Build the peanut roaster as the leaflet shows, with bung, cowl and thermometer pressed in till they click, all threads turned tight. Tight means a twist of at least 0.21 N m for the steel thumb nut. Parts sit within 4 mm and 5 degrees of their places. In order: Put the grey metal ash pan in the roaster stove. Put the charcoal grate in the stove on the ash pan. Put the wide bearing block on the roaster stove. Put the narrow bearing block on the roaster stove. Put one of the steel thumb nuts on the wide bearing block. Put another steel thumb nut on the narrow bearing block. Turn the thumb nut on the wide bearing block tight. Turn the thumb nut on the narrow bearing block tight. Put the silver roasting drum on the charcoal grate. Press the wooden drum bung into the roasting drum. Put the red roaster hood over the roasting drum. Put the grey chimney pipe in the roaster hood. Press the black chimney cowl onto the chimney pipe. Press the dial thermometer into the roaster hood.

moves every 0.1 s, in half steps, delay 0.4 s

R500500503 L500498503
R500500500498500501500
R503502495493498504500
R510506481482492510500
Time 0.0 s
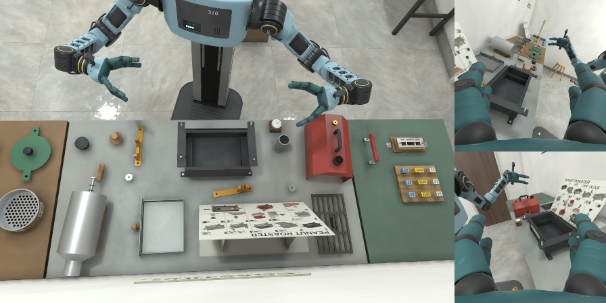C568 R438722396596507474473514405112t519434631i519566631m481566631r481434631e397757475 L578716376403507478477468592112t519566631i519434631m481434631r481566631e609751451

R518512465470486517500e492484455
R525518448458482527500e485474437
R529526437446476535500e482462424
R532534429438470544500e483452413
R527540423428464551500e482436409
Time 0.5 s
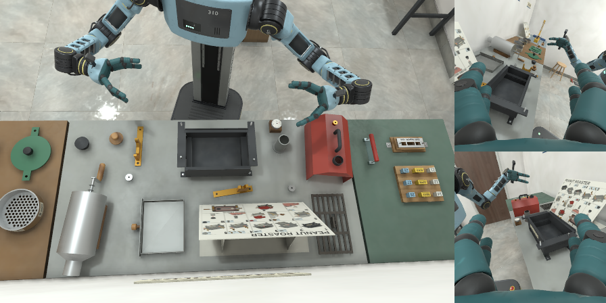C568 R439723394597509476476507403112t519434631i519566631m481566631r481434631e397757471 L578716376403507478477468592112t519566631i519434631m481434631r481566631e609751451

R518546421425460560500e482422409
R496548420424456565500e481408414
R470548423425452570500e483398423
R441540429431450573500e485392435
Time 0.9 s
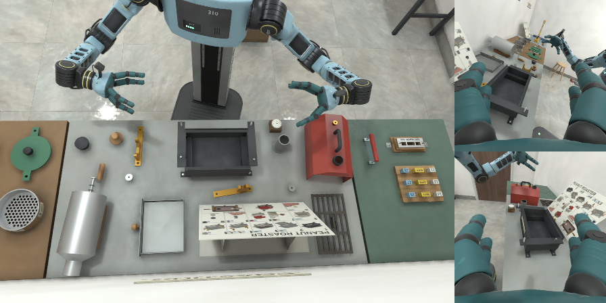C568 R444728383596523487494471404112t519434631i519566631m481566631r481434631e394749456 L578716376403507478477468592112t519566631i519434631m481434631r481566631e609751451

R413530439438450572500e487390446
R393514449446454570500e488394461
R379500460457458564500e491402474
R381488472467466558500e493414488
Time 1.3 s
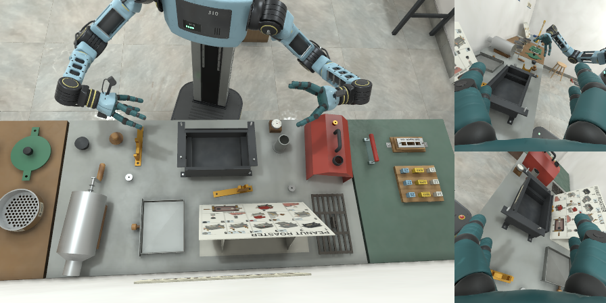C568 R443738369584554496537438431112t519434631i519566631m481566631r481434631e392732441 L578716376403507478477468592112t519566631i519434631m481434631r481566631e609751451

R392482483477472548500e497428490
R414482490484480537500e497446497
R443486497491488523500
R472492500495494512500
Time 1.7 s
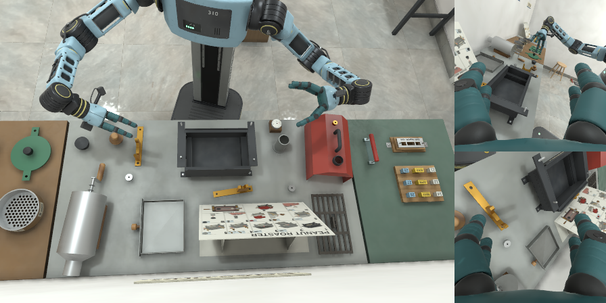C568 R425741359558582495576444467112t519434631i519566631m481566631r481434631e390715436 L578716376403507478477468592112t519566631i519434631m481434631r481566631e609751451

hold
R497498503
R500498503
hold
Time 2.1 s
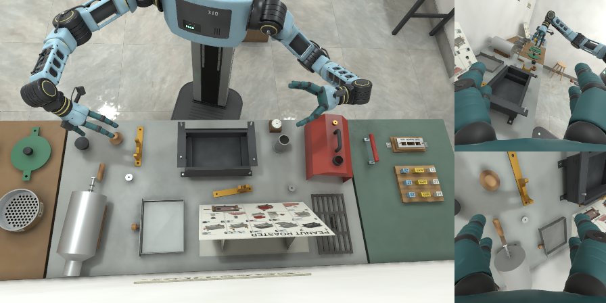C568 R410739357541591493589458482112t519434631i519566631m481566631r481434631e390708436 L578716376403507478477468592112t519566631i519434631m481434631r481566631e609751451

hold
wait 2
R499498506
hold
hold
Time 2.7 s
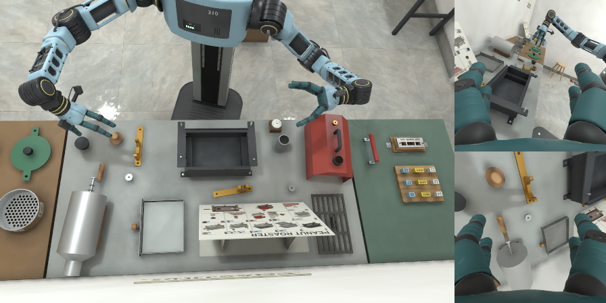C568 R410738357540591492590459482112t519434631i519566631m481566631r481434631e389708436 L578716376403507478477468592112t519566631i519434631m481434631r481566631e609751451

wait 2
B502500501
B509500505
B519500511
B528501516
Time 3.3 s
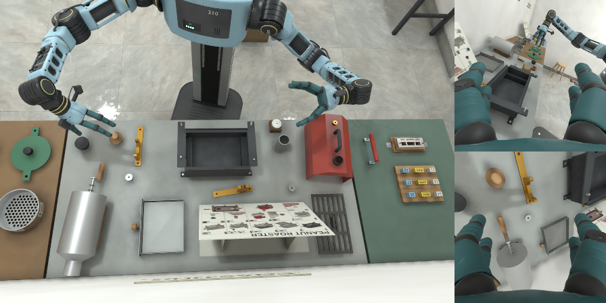C568 R410738358540591492590459482112t519434631i519566631m481566631r481434631e389708436 L578716376403507478477468592112t519566631i519434631m481434631r481566631e609751451

B537501521
B544501525
B550501528
B554502530
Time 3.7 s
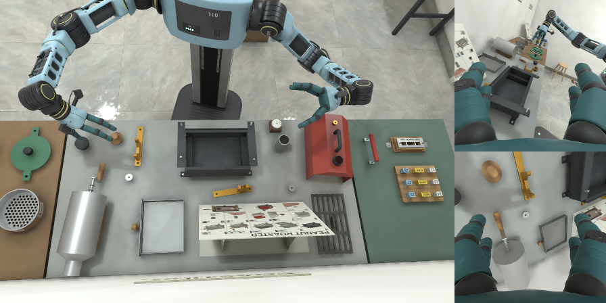C568 R412738349540591493590459485112t519434631i519566631m481566631r481434631e390708425 L580716372403507475474468591112t519566631i519434631m481434631r481566631e609751447

B556502531
B555502531
B554501530
B550501528
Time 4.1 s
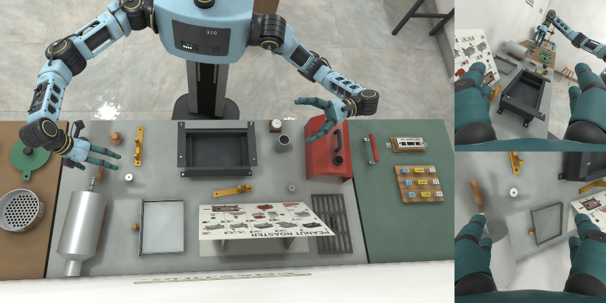C568 R420738320541591497591459492112t519434631i519566631m481566631r481434631e392708396 L585716358406507468467468589112t519566631i519434631m481434631r481566631e608751435

B545501525
B538501522
B530501517
B520500512
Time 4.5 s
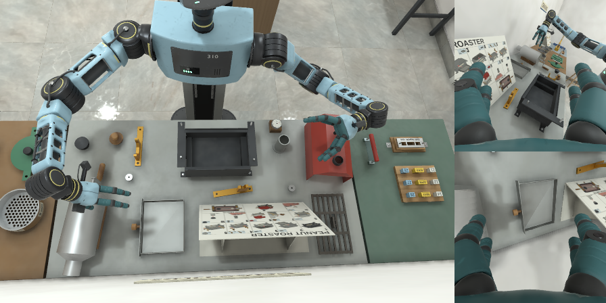C568 R432738291541591500591459500112t519434631i519566631m481566631r481434631e396708364 L593717342409507459459468585112t519566631i519434631m481434631r481566631e608751422

L498498507 B511500506
hold
hold
hold
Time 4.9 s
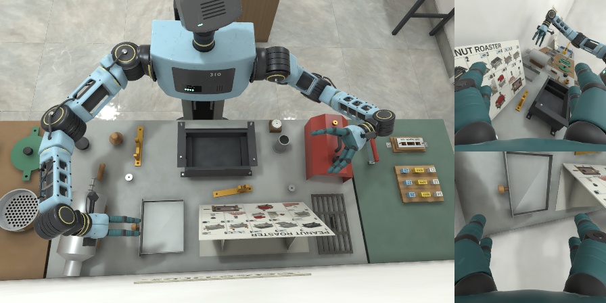C568 R440738274540591503591459505112t519434631i519566631m481566631r481434631e400708345 L598717334411507455455467583112t519566631i519434631m481434631r481566631e609751415

hold
hold
hold
hold
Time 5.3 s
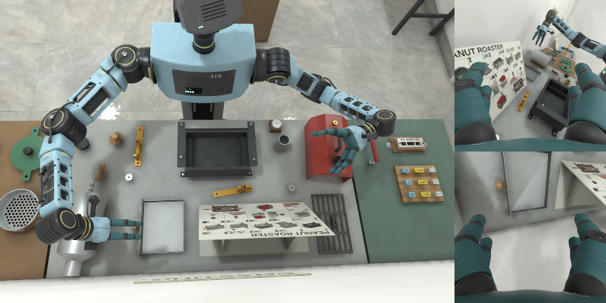C568 R440738274541591502591459506112t519434631i519566631m481566631r481434631e400708344 L598716335411507454455468583112t519566631i519434631m481434631r481566631e609751414

hold
hold
hold
R498502501t500501500i500499500m500499500r500501500
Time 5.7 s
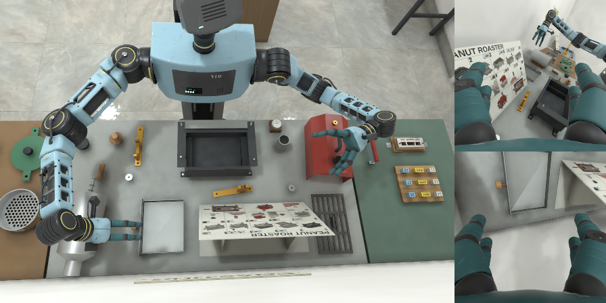C568 R440738273541591503591459505112t519434631i519566631m481566631r481434631e401708344 L598717334411507454455468583112t519566631i519434631m481434631r481566631e609751414

R498512501498500501500t500512500i500488500m500488500r500512500
R497528503496502501500
R495556504493502504500t500511500i500489500m500489500r500511500
R495586504491502505500t500511499i500490499m500490499r500510499
R494614502t500511500i500489500m500489500r500511500
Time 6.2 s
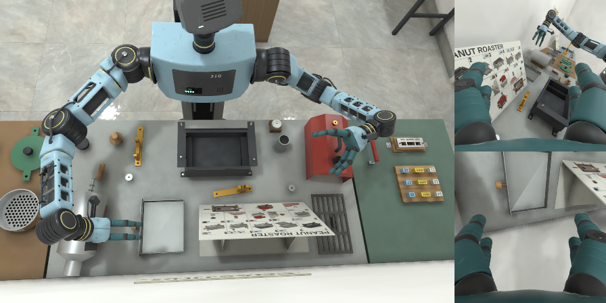C568 R440738273541591503591459505112t519435631i519565631m481565631r481435631e401708344 L598717334411507454455468583112t519566631i519434631m481434631r481566631e609751414

R494632502496502501500t500511500i500489500m500489500r500511500
R493636501500500500500t500512500i500488500m500488500r500512500
R494628502503500497500t500512500i500489500m500489500r500511500e513544500
R497608503507500496500t500511500i500489500m500489500r500511500e521532493
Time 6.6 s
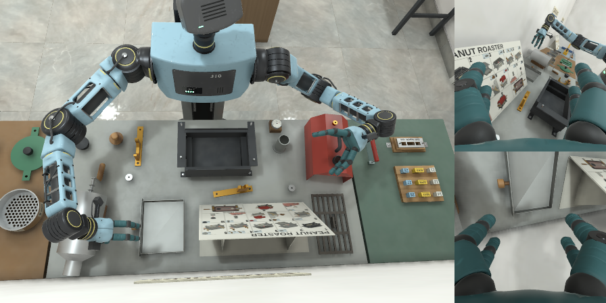C568 R440750273538592498592462506084t519451631i519551631m481551631r481449631e398714347 L598716334411507454455468583112t519566631i519434631m481434631r481566631e609751414

R500584503506500495500t500505500i500490500m500490500r500510500
R501556502505500496500t500504500i500495500m500495500r500505500
R501532502t500501500i500499500m500499500r500501500
R501514502t500507498i500491498m500491498r500509498
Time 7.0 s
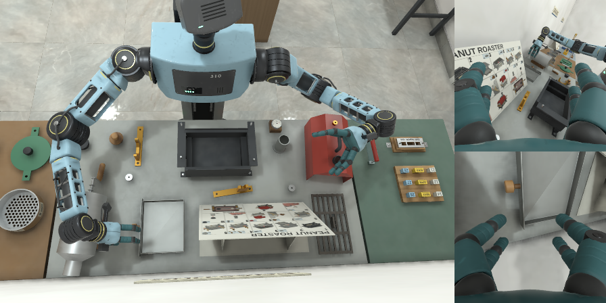C568 R439773273539592499592461506057t519465631i519538631m481538631r481462631e399722348 L598716334411507454455468583112t519566631i519434631m481434631r481566631e609751414

Rt500501500i500499500m500499500r500501500
Ri500499500m500499500r500501500
hold
hold
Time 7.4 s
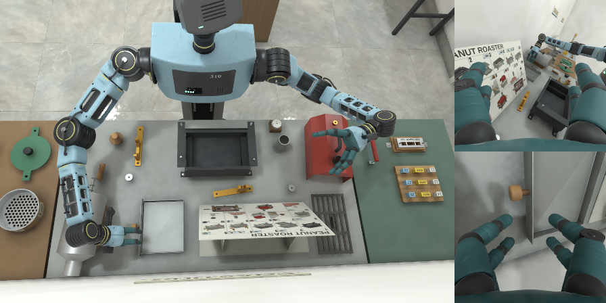C568 R439783273541591502591459505046t519470631i519532631m481532631r481468631e402725347 L598717334411507454455468583112t519566631i519434631m481434631r481566631e609751414

R505512503t500505500i500495500m500495500r500505500
R514528504
R521544503t500505500i500495500m500495500r500505500
R523550502t500505500i500495500m500495500r500505500
R521544503t500505500i500495500m500495500r500505500
